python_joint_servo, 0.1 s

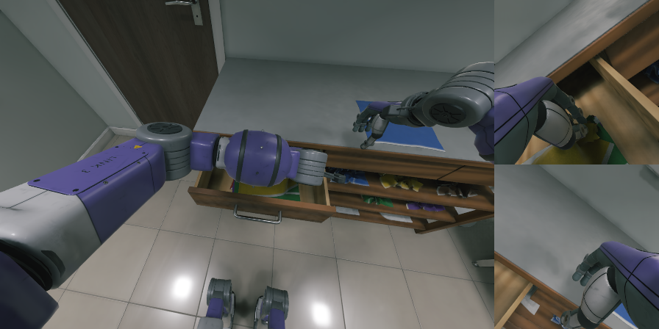R joints 100 67 -73 114 54 -65 50, 548 -266 883, 0 0 -100, 100 2 0, 50, tips 14 14 124, 21 79 125, 4 79 125, -13 80 122. L joints 94 5 -95 91 23 -84 93, 497 -109 739, 3 0 -100, -100 1 -3, 0, tips 21 -44 122, 25 -59 126, 5 -56 126, -13 -50 122. Torso joints 359. Base. Head 8 56. Camera 177 10 1226, 55 8 -83, 14 -99 0
right.servo_j([1.753, 1.165, -1.273, 1.981, 0.942, -1.138, 0.876])
right.gripper.move(0.050)
right.move_thumb(0.014, 0.014, 0.124)
right.move_index(0.021, 0.079, 0.125)
right.move_middle(0.004, 0.079, 0.125)
right.move_ring(-0.013, 0.080, 0.122)
left.servo_j([1.641, 0.091, -1.659, 1.594, 0.407, -1.466, 1.620])
left.gripper.move(0.000)
left.move_thumb(0.021, -0.044, 0.122)
left.move_index(0.025, -0.059, 0.126)
left.move_middle(0.005, -0.056, 0.126)
left.move_ring(-0.013, -0.050, 0.122)
torso.move(0.359)
base.move(0.000, 0.000, 0.000)
head.move(0.140, 0.978)

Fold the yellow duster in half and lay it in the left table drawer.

right.move_thumb(0.015, 0.014, 0.124)
right.move_index(0.021, 0.079, 0.126)
left.move_thumb(0.019, -0.068, 0.110)
left.move_index(0.019, -0.038, 0.117)
left.move_middle(0.005, -0.046, 0.121)
left.move_ring(-0.013, -0.049, 0.122)
head.move(0.139, 0.976)
